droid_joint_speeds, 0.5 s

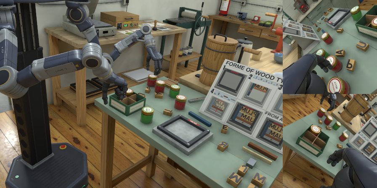R joints 24 61 -55 75 75 -83 -41, 543 -49 141, 0 0 -100, 22 98 0, 58, tips 15 10 125, 24 83 126, 6 84 126, -10 40 66, -21 39 60. L joints 34 34 14 92 27 -107 -55, 456 427 104, 0 0 -100, -94 34 0, 59, tips 15 -10 124, 24 -84 125, 6 -83 125, -10 -40 66, -22 -39 59. Torso joints 618. Base. Camera 1062 -735 615, -44 77 -46, 84 53 10

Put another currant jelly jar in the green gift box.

[0.00, 0.00, 0.00, 0.00, 0.00, 0.00, 0.00, 0.40, 0.000, 0.000, 0.000, 0.000, 0.000, 0.000, 0.000, 0.000, 0.000, 0.000, 0.000, 0.000, 0.000, 0.000, 0.000, 0.03, 0.01, 0.01, -0.05, -0.03, 0.04, -0.01, 0.38, 0.000, 0.000, 0.000, 0.000, 0.000, 0.000, 0.000, 0.000, 0.000, 0.000, 0.000, 0.000, 0.000, 0.000, 0.000, 0.000, 0.000, 0.000, 0.000]
